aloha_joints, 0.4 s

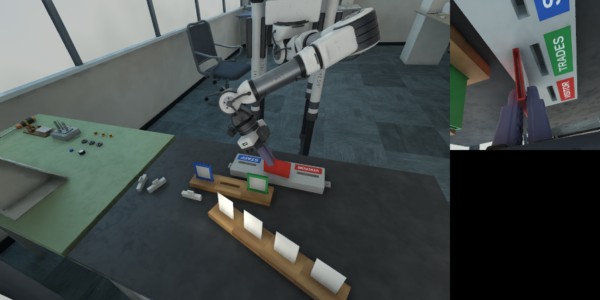R joints -35 109 108 112 94 98 28, 704 -16 83, 12 56 -82, -98 22 1, 7. Torso joints 612. Base. Camera 1205 16 523, -74 -27 -62, -27 96 -9
[-0.605, 1.906, 1.880, 1.957, 1.647, 1.703, 0.495, 0.06, 0.612, 0.000, 0.000, 0.000]

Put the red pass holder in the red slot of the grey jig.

[-0.677, 1.933, 1.811, 1.975, 1.601, 1.680, 0.547, 0.00, 0.612, 0.000, 0.000, 0.000]
